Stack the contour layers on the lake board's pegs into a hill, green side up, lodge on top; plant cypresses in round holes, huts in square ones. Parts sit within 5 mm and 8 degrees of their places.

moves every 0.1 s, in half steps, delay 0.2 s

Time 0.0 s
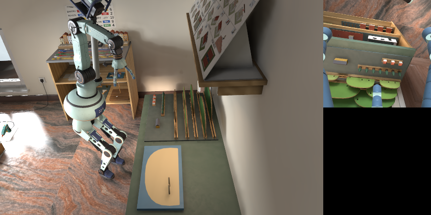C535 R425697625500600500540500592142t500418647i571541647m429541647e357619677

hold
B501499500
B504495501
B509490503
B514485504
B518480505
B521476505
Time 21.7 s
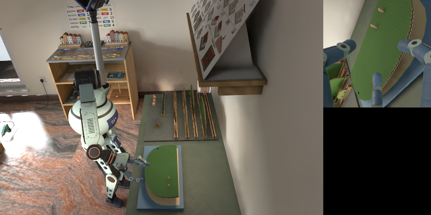C535 R468735457587548491452588504074t500455646i539523647m461522647e405644523

R573492467501498503500
R568494471499498502500
R561500476
R551508484
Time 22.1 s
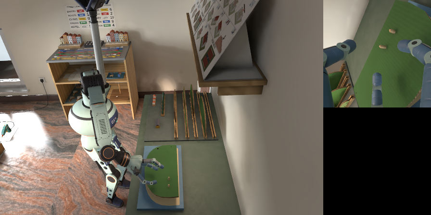C535 R482734450586550494450586504074t500455646i539523647m461522647e411650522

R537516492500502500500
R524524498
R514530499
R505536499
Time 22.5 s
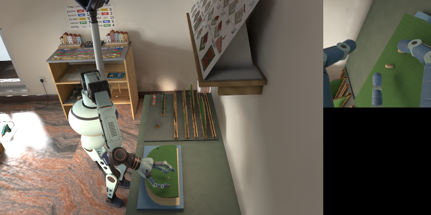C535 R494735447586551494449586503074t500455646i539523647m461522647e416658521

R503538499
R500540500
R500538500
R500538500
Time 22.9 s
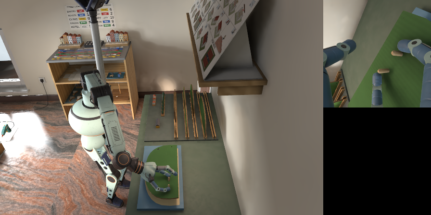C535 R496744446586551494449586503074t500455646i539522647m461522647e418666520

R500536500
R500526500
R500518500
R500508500
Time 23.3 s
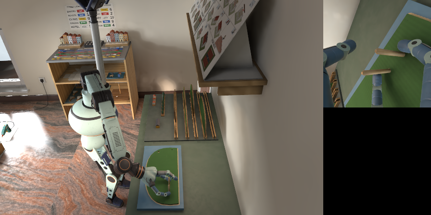C535 R496751446586551494449586503074t500455646i538522647m461522647e418671519

hold
hold
R500488500
R497474501i501502500
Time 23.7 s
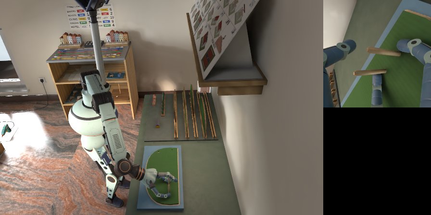C535 R496753446586551493449586503073t500455646i539521647m461522647e418673519

R496454500
R493438500500498500500
R494430503498496499500
R494434506496494500500t500506500i495497500m505497500
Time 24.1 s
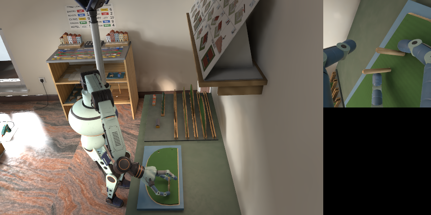C535 R495748446586551493449586504074t500455646i539523647m461522647e417668519

R500440512491486499500t500512500i490494500m511494500
R507452520487478499500t500512500i490494500m511494500
R514464531482474499500t500512500i490494500m511494500
R519470539480470498500t500512500i489494500m511494500
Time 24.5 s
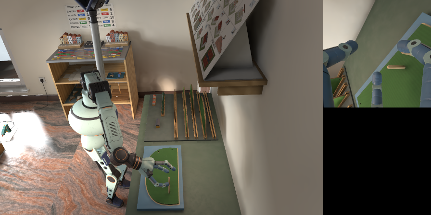C535 R494733448587550496450586497065t500460647i536521647m465520647e416658521

R522474545480470498500t500512500i489494500m510494500
R526478550480468498500t500505500i494496500m505497500
R528480554482468499500t500504500i495497500m504497500
R529480557483468497500t500503499i496497498m505497498
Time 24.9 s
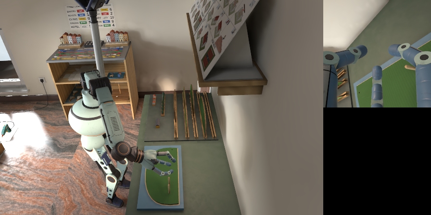C535 R498726457587549507454585474035t500475647i523514647m478513647e417653524

R532482561481468496500t500509497i489494495m512493495
R532486561480470498500t500503499i495497498m505497498
R532484563480470498500t500499501i501501501m497502501
R533484566482468499500t500496502i505503503
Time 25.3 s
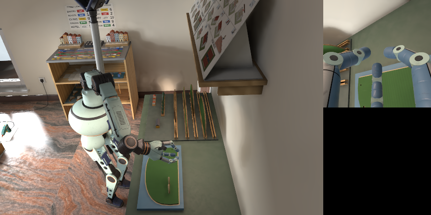C535 R505722469584550521464580452021t500481646i516509645m485509645e421650527

R535486567482468499500m495503502
R534486564481468496500
R535486567481468496500
R534486569481468496500
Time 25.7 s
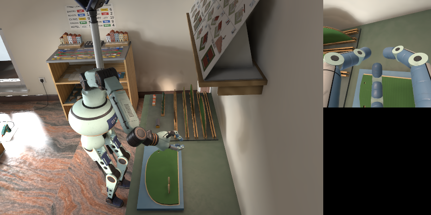C535 R512719484578553532479572434024t500480647i517510646m483510646e426645532

R534488569481470496500
R535488570480470498500
R535488570482470499500
R535490570483468497500
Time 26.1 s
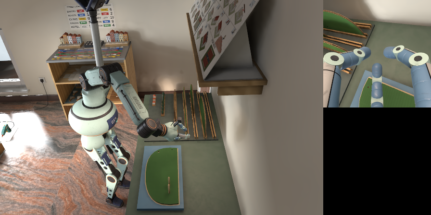C535 R520716500571556542498561421025t500480647i518510647m482510647e432642538

R534488569481468496500
R534488571480470495500
R533490573481470496500
R533490573481468496500
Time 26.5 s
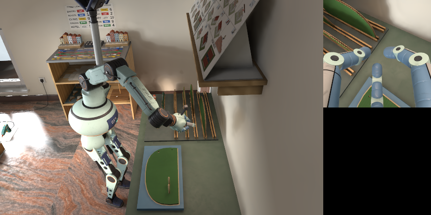C535 R527714515561561550519549415025t500480647i518510647m482510647e437639545

R533490570481470496500
R533490573481470496500
R532492572481470496500
R532492572480470495500
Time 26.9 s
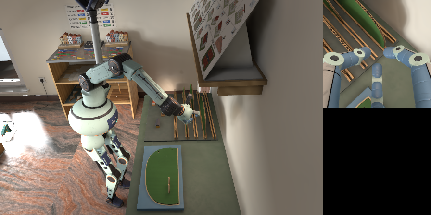C535 R534712531551567553541535416025t500480647i518510647m482510647e443636553

R532494572480470495500
R532496572481470496500
R532498572481470496500
R530498571480470495500
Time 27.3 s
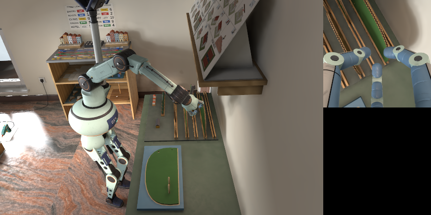C535 R541710547541574553560521423025t500480647i518510647m482510647e448635561

R528500570481470493500
R529502568481470493500
R528506567480470495500
R526506566480470495500
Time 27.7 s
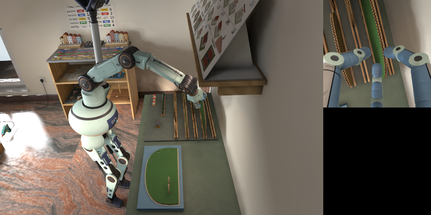C535 R549710565531581550579506440025t500480647i518510647m482510647e455636572

R524510565482470494500
R523514560482470494500
R521520554480470495500
R520524553480470495500
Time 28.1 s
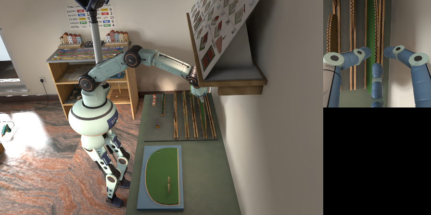C535 R554712578524586544590497457025t500480647i518510647m482510647e458638579

R517526545482472494500
R514530536482474494500
R507524523486480496500
R505516515492488498500
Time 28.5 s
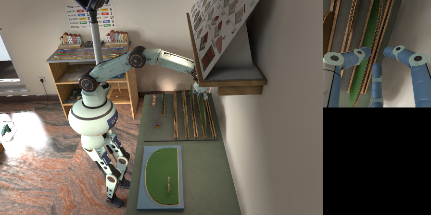C535 R558717589518591536597488480025t500480647i518510647m482510647e463643586

R501508505496494500500
hold
R500500500500500500500
hold
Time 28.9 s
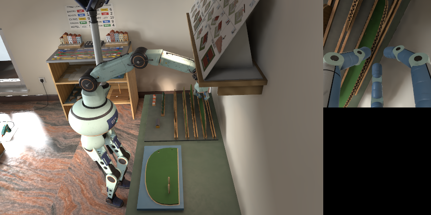C535 R559721592516594531599486491025t500480647i518510647m482510647e465646589

R500502500
R498508499
R497516501
R497524501502500501500
R498530499
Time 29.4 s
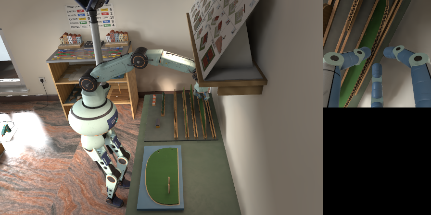C535 R559722592516594531599486491025t500480647i518510647m482510647e465646589

R500526500
R500520500
R500510500
hold
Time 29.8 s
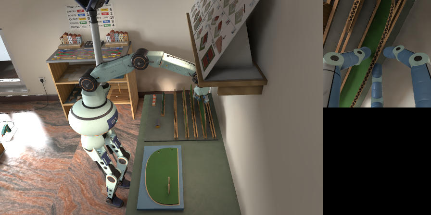C535 R559727592516593532599486491025t500480647i518510647m482510647e466648589

hold
Rt500505500i496497500m504498500
hold
Rt500505500i496497500m504497500
Rt500505500i495498500m504497500
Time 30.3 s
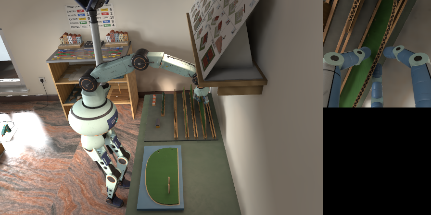C535 R559729592516593532599486491024t500481647i517510647m483510647e466648589

Rt500505500i495498500m504497500
Rt500503500i495497500m505498500
Rt500500499i495497499m505497499
Rt500499499i494496499m506496499
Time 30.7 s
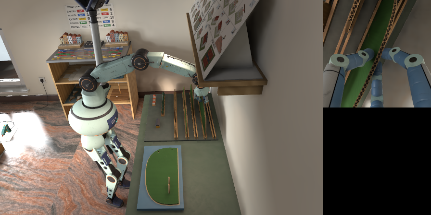C535 R559729592516593532599486491012t500486647i512508647m487507647e466648589

Ri494496499m505496499
Ri495496499m505496499
Rt500502499i498498499m502498499
Rt500512494i487492490m514492490
